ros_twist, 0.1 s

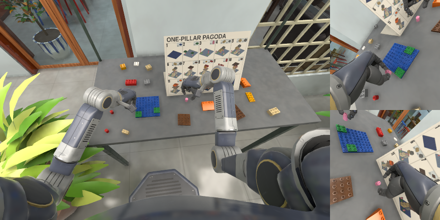R 524 -178 56, 0 0 -100, 77 63 0, 24, tips 15 18 125, 16 68 125, 6 44 74, -10 40 65, -21 39 59. L 483 109 63, 1 0 -100, -88 48 -1, 4, tips 15 -33 124, 16 -58 125, 7 -45 62, -10 -43 56, -22 -42 51. Base. Camera 101 -8 643, 51 -6 -86, -12 -99 0

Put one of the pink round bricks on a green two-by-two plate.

right_twist: {linear: {x: 0.000, y: 0.000, z: 0.000}, angular: {x: 0.00, y: 0.00, z: 0.00}}
right_gripper: {position: 0.018}
right_thumb: {thumb_x: 0.000, thumb_y: 0.000, thumb_z: 0.000}
right_index: {index_x: 0.000, index_y: 0.000, index_z: 0.000}
right_middle: {middle_x: 0.000, middle_y: 0.000, middle_z: 0.000}
right_ring: {ring_x: 0.000, ring_y: 0.000, ring_z: 0.000}
right_little: {little_x: 0.000, little_y: 0.000, little_z: 0.000}
left_twist: {linear: {x: -0.067, y: -0.038, z: -0.038}, angular: {x: 0.00, y: 0.01, z: -0.07}}
left_gripper: {position: 0.000}
left_thumb: {thumb_x: 0.000, thumb_y: 0.000, thumb_z: 0.000}
left_index: {index_x: 0.000, index_y: 0.000, index_z: 0.000}
left_middle: {middle_x: 0.000, middle_y: 0.000, middle_z: 0.000}
left_ring: {ring_x: 0.000, ring_y: 0.000, ring_z: 0.000}
left_little: {little_x: 0.000, little_y: 0.000, little_z: 0.000}
cmd_vel: {linear: {x: 0.000, y: 0.000}, angular: {z: 0.00}}
